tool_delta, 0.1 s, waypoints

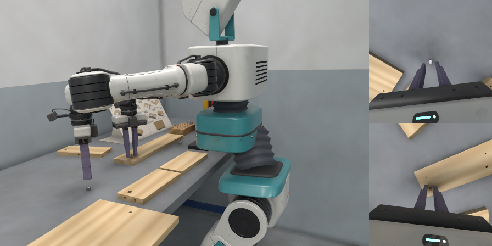R -228 382 1183, 0 100 0, 84 0 55, 20. L -326 361 925, 1 100 0, -31 1 95, 32. Base. Camera 420, -1 21 98, 100 3 0

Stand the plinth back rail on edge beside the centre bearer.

R501500492499500499500 L500500501500500501500 B500500500
